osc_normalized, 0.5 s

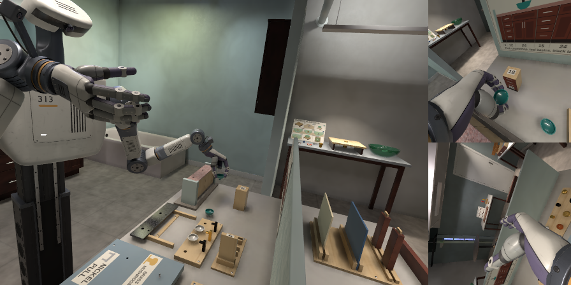R 499 -18 566, 44 89 12, 83 -35 -43, 96, tips 15 -12 123, 21 106 124, 4 106 125, -13 107 122, -28 104 102. L 316 608 158, 30 -14 -94, -46 -89 -1, 32, tips 15 -23 124, 24 -70 125, 6 -71 125, -10 -43 56, -22 -41 51. Base. Camera 878 -285 579, -55 80 -24, 80 59 11

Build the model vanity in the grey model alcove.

[0.000, 0.000, 0.000, 0.000, 0.000, 0.000, -1.00, 0.000, 0.000, 0.000, 0.000, 0.000, 0.000, 0.000, 0.000, 0.000, 0.000, 0.000, 0.000, 0.000, 0.000, 0.000, -0.664, 0.209, 0.127, 0.001, 0.008, -0.183, 0.63, 0.000, 0.000, 0.000, 0.000, 0.000, 0.000, 0.000, 0.000, 0.000, 0.000, 0.000, 0.000, 0.000, 0.000, 0.000, 0.000, 0.000, 0.000]
